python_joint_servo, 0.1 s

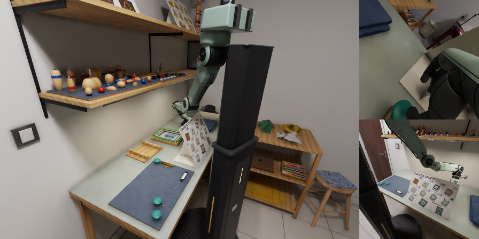R joints 21 31 46 -27 -106 119, 497 -262 73, -11 13 -99, -81 -58 2, 38, tips 21 17 138, 20 95 138, 8 53 89, -13 49 79. Torso joints 820. Base. Camera -497 704 741, 71 -60 -38, -64 -77 3
arm.servo_j([0.368, 0.549, 0.811, -0.475, -1.853, 2.075])
arm.gripper.move(0.038)
arm.move_thumb(0.021, 0.017, 0.138)
arm.move_index(0.020, 0.095, 0.138)
arm.move_middle(0.008, 0.053, 0.089)
arm.move_ring(-0.013, 0.049, 0.079)
torso.move(0.820)
base.move(0.000, 0.000, 0.000)

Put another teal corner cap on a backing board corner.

arm.servo_j([0.367, 0.549, 0.815, -0.476, -1.857, 2.074])
arm.gripper.move(0.037)
arm.move_thumb(0.020, 0.017, 0.137)
arm.move_index(0.021, 0.094, 0.138)
